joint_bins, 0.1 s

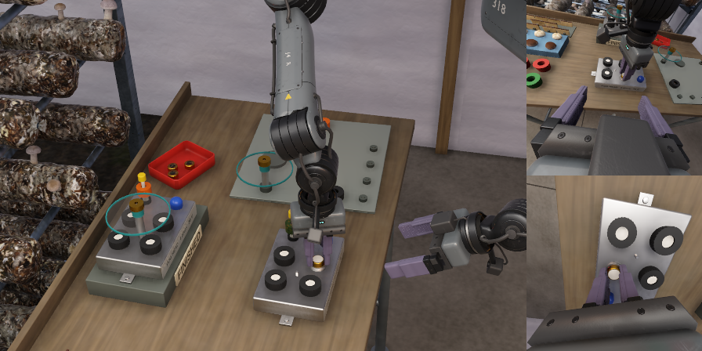R joints 63 27 -107 92 -61 -25 -103, 376 -125 61, 0 0 -100, 97 -26 0, 21. L joints 23 41 -109 120 52 -30 21, 278 11 162, 66 -56 -50, -64 -77 0, 94. Torso joints 638. Base. Camera 798 893 1111, -24 -75 -61, -94 33 -5

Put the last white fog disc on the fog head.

128 128 128 128 128 128 128 92 128 128 128 128 128 128 128 255 128 128 128 128
